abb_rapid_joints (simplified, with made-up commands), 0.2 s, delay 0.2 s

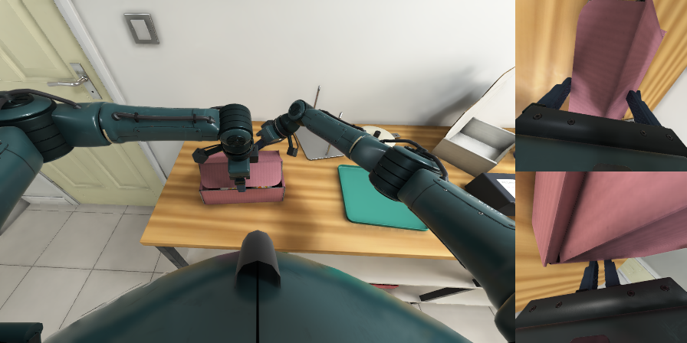R joints 66 9 -69 41 99 -60 -25, 621 12 68, 10 66 -75, -70 58 42, 12. L joints 86 23 -97 103 66 -81 -3, 473 46 122, 31 2 -95, 95 6 31, 98. Torso joints 450. Base. Head 0 49. Camera 106 0 535, 66 0 -75, 0 -100 0
T_ROB_R: MoveAbsJ [66.4,8.9,-69.3,41.5,99.4,-60.1,-25.1], v10, fine, tool0;
T_ROB_R: g_MoveTo 12.5;
T_ROB_L: MoveAbsJ [85.8,22.9,-97.1,103.2,65.7,-81.2,-2.8], v10, fine, tool0;
T_ROB_L: g_MoveTo 97.9;
Set_torso [449.8];
Set_base [0.0,0.0,0.0];
Set_head [0.0,48.7];

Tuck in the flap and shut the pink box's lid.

T_ROB_R: MoveAbsJ [66.4,8.6,-69.4,41.3,99.6,-60.5,-25.2], v20, fine, tool0;
T_ROB_R: g_MoveTo 14.0;
T_ROB_L: MoveAbsJ [83.6,20.5,-95.4,89.9,73.1,-79.4,-14.0], v300, fine, tool0;
T_ROB_L: g_MoveTo 95.1;
Set_base [0.0,-0.1,0.0];
